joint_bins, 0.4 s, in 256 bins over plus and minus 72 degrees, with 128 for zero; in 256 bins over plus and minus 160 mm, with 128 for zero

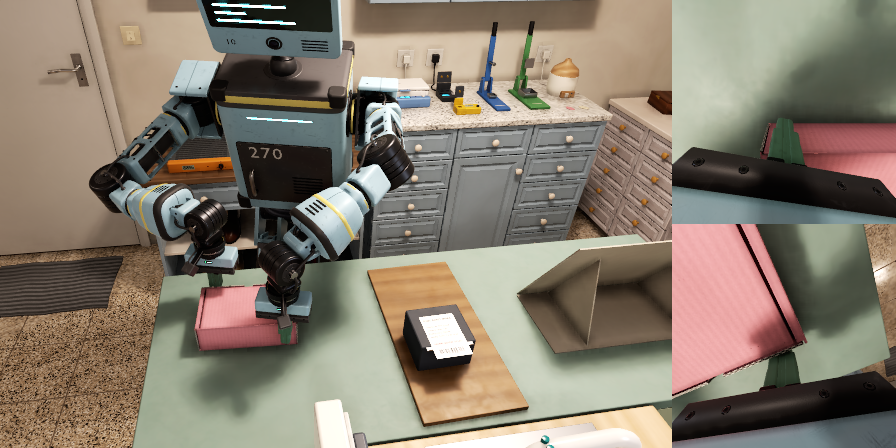R joints 84 27 -76 100 71 -97 69, 459 -99 43, 0 0 -100, 1 -100 0, 0. L joints 115 9 -125 63 115 -65 46, 583 94 42, -1 0 -100, 0 -100 0, 0. Torso joints 477. Base. Camera 1316 277 870, -81 -9 -57, -12 99 2

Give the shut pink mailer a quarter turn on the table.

131 125 130 109 128 130 112 9 135 142 129 160 116 133 146 0 127 128 128 128
